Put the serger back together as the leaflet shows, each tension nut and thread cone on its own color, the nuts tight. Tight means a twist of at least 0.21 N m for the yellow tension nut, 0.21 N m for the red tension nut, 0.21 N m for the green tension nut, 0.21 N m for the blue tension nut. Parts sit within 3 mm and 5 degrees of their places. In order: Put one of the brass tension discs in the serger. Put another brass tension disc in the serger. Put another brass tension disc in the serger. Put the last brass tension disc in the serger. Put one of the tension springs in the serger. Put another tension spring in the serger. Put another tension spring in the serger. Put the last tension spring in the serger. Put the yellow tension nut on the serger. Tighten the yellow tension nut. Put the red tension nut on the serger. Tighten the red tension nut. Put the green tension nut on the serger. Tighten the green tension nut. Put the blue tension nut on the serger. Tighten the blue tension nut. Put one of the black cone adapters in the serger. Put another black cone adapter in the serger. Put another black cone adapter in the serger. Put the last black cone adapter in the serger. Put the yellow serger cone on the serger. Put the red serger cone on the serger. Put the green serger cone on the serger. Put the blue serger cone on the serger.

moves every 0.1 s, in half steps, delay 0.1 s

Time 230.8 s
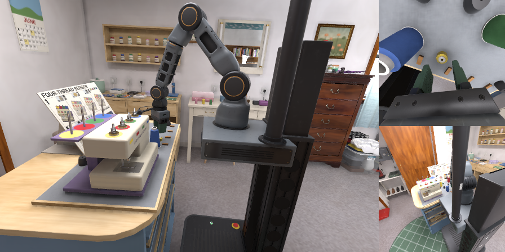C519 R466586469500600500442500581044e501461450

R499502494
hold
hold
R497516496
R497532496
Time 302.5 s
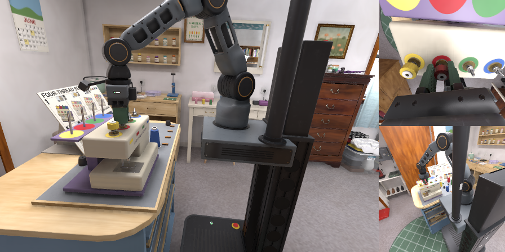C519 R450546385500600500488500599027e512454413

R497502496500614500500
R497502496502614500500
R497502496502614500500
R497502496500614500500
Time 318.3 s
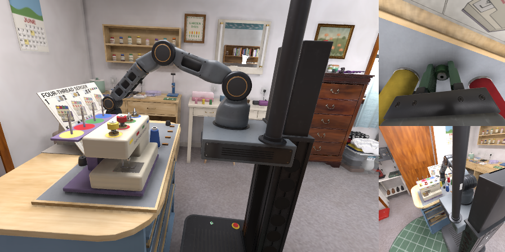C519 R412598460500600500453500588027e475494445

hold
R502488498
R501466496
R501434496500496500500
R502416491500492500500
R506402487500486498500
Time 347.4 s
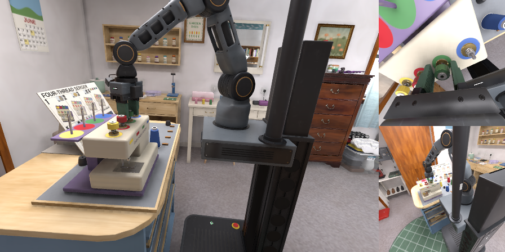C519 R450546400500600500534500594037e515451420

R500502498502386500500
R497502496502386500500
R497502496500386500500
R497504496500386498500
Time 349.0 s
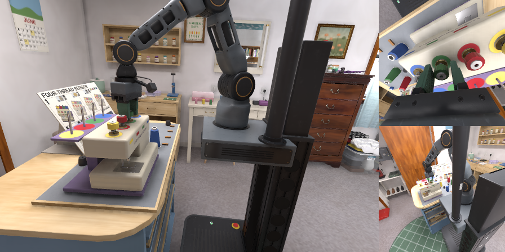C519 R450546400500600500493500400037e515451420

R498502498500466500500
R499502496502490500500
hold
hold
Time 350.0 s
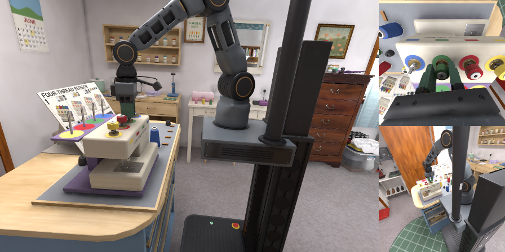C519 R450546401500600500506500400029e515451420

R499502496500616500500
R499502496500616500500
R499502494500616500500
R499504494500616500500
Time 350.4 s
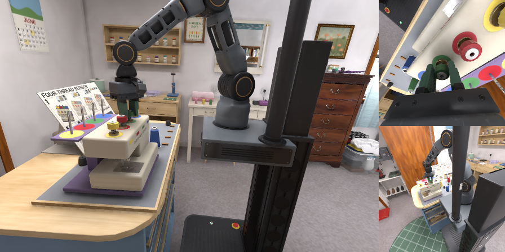C519 R450546401500600500423500436029e515451420

R499504494500614500500
R499502494500616500500
R499502494500616500500
R499502494500616500500
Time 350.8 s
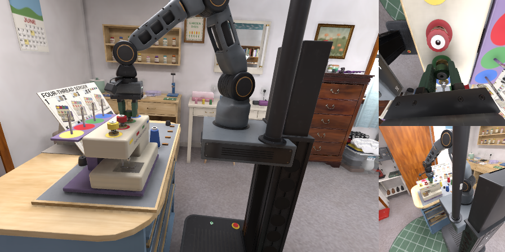C519 R450546401500600500400500503029e515451420

R497504494500616500500
R497504494502616500500
R497504494502616500500
R497504494500616502500
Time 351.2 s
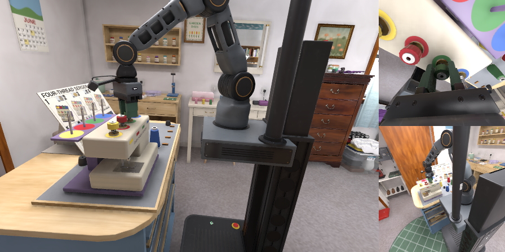C519 R450546401500600500444500583029e514451420

R497502494500616502500
R497502494500614500500
R497502494502616500500
R497504496502616500500
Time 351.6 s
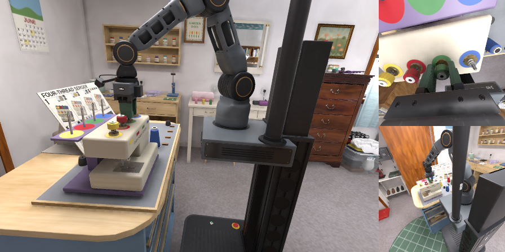C519 R450546401500600500513500599029e515451420

R497502496500616500500
R497502496500616500500
R497502496502608500500
R501502496500500500500
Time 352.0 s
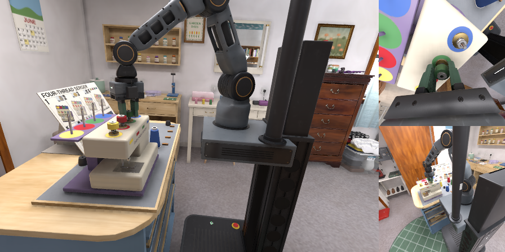C519 R450546401500600500582500557029e515451420

hold
hold
hold
hold
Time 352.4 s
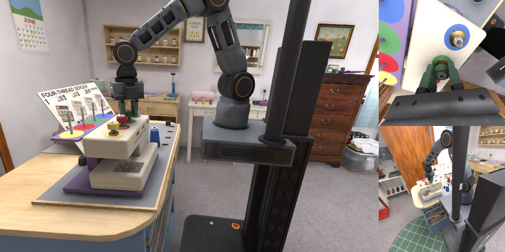C519 R450546401500600500583500556027e515451420

R499502496500504500500
R499502496500526500500
R499502496500546500500
R500502498500536500500
hold
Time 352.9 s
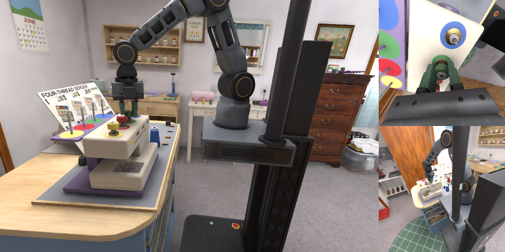C519 R450546400500600500593500538027e515451420

hold
R500502498500528500500
R500502498500552500500
R500502498500540500500
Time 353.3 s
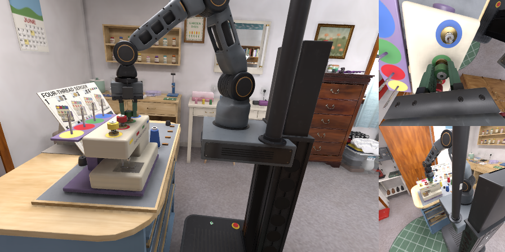C519 R450546400499600500597501524027e515451420

R500502498500516500500
hold
hold
R500502498500502498511
hold
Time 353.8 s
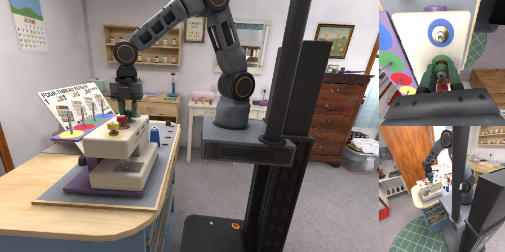C519 R450546400499600500599501512027e515451420

hold
R500502498
hold
hold
hold
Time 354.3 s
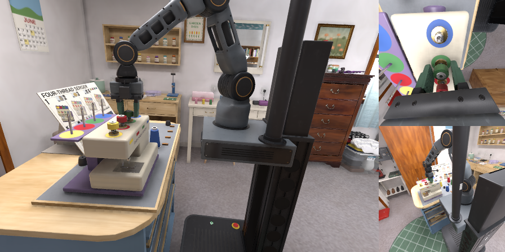C519 R451546401500600500599500511038e515451420

hold
R497488496
R498472498
R496462503
R494464513500498500506
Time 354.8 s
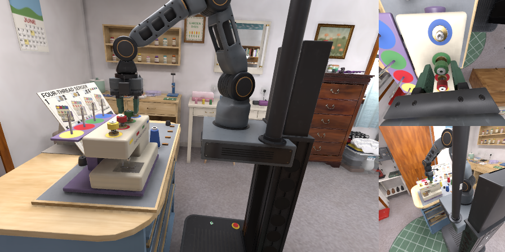C519 R451542401500600500599500511038e516450420

R487474537502496500500
R480486565502492500500
R476502586502484500500
R473514597504478501500
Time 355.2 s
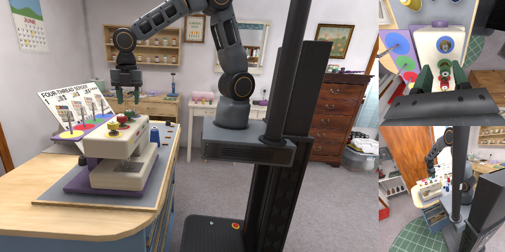C519 R447537414500600500598500518044e518449425

R474522599506472501500
R472526601507468503500
R471530603507466503500
R473532603509464502500
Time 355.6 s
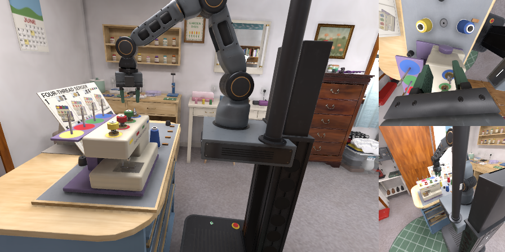C519 R442542435498600504592501539044e514450431

R471534603509464502500
R471534603507466503500
R471536603507466505500
R473538603507464505500
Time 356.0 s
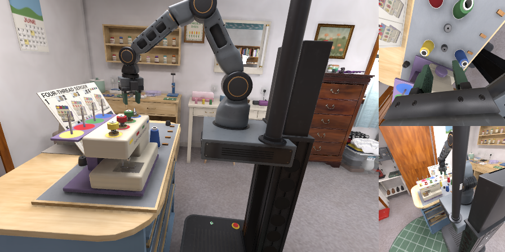C519 R436548458494600507579500561044e508454438

R472538601505464505500
R470538601505464505500
R470538601505464507500
R470538601505464507500
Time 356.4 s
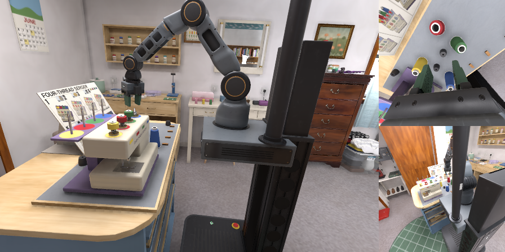C519 R430556479488599508560501580044e501460447

R470540601505466507500
R470542601505466505500
R470542599505464505500
R472542597503464507500
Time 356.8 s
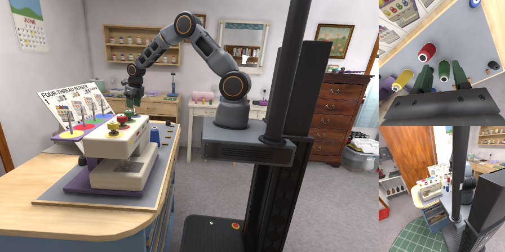C519 R424563498483598507542500591044e497466456

R472546597503464507500
R469548595503466507500
R468552591501468508500
R472554587501472506500
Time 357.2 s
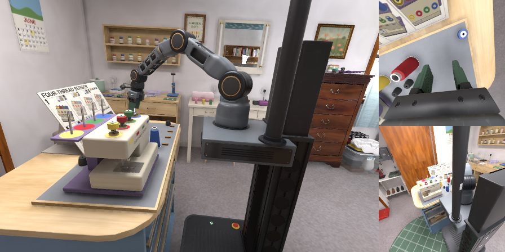C519 R418571519477597504517500599044e491480469

R475558574501480504500
R479560559501488504500
R484558534500494502500
R490552510
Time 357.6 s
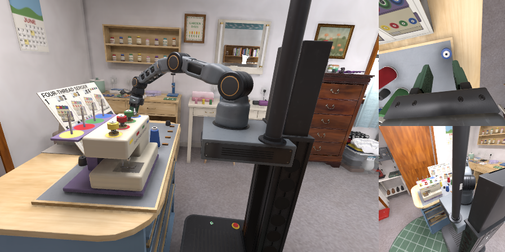C519 R413583535475597500504501600044e487502479

R495538495
R502524489
R506512489
hold
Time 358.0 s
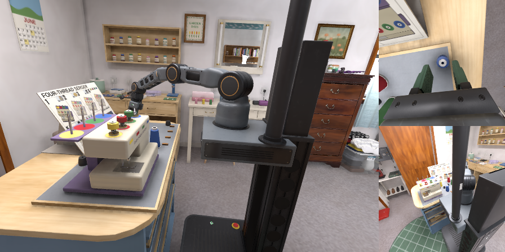C519 R410590536475597500503501600044e486515481

hold
hold
R508500490
hold
hold
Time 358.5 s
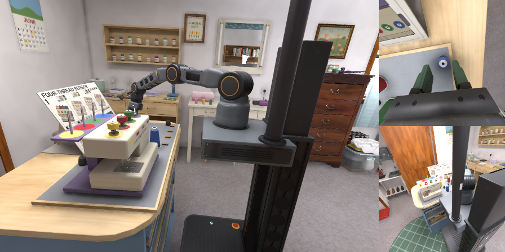C519 R410590536475597500503501600044e486515481

hold
hold
hold
R510498490
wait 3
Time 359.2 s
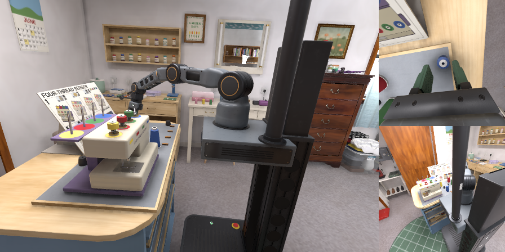C519 R410590536474597500503500600044e486515481

R507512493500504502500
R503522495501510506500
R501528496501512508500
R499526494501514508500
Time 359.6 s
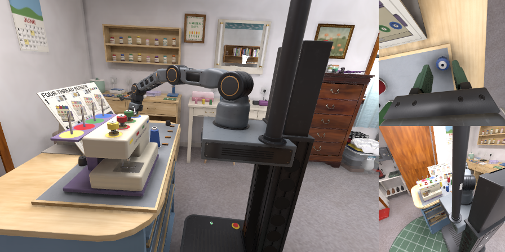C519 R409593537472596502508500600044e486517481

R500520492501510506500
R502512491501506506500
hold
hold
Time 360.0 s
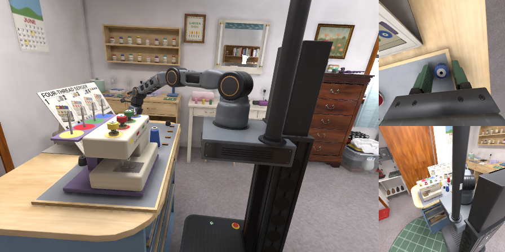C519 R408597537468595504514501599044e486519481

hold
R508502490500500500472
hold
hold
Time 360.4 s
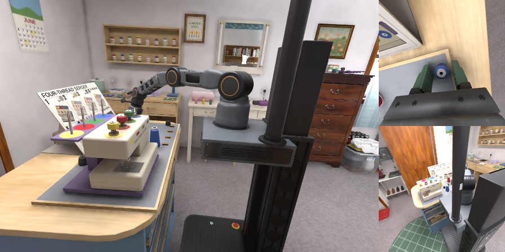C519 R408597537468595504514500599044e486519481

hold
hold
hold
hold
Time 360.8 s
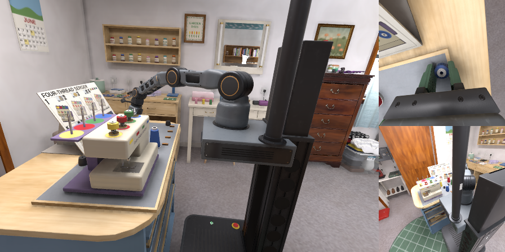C519 R408597538468595504514500599028e486519481

hold
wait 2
R512484490
R516464489
R521440482
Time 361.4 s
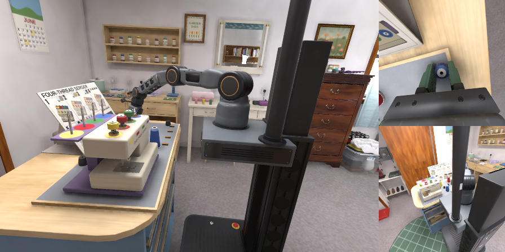C519 R409593537468595504513501599028e486514481

R525432469500498500500
R528430446502494500500
R532436423502490500500
R533440406500484500500
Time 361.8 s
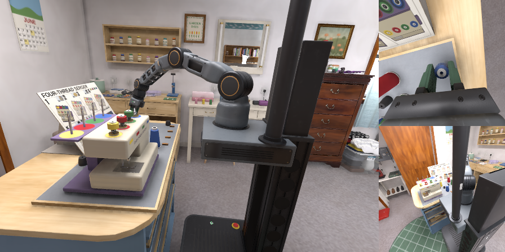C519 R414581530467594504511500599028e488497478

R534446402500480498500
R534450398500478498500
R531454396500478498500
R531456396498478498500
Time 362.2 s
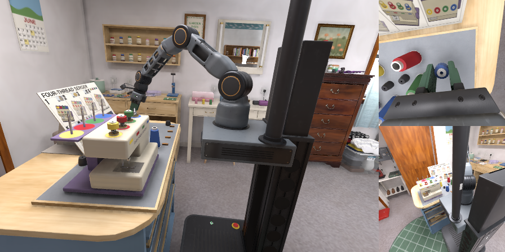C519 R422568507467594499495499600028e496472465

R531458396498478498500
R531458394500476498500
R531460392500476498500
R531460392500478500500
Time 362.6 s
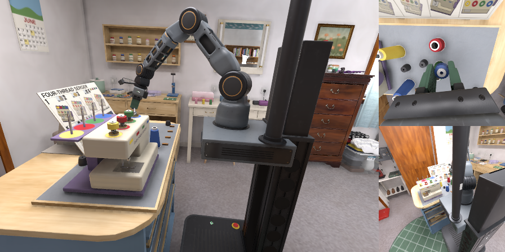C519 R429559486468594493478500598028e504460454

R531462392500478500500
R531462392500476498500
R528462391500476498500
R528462391500478498500
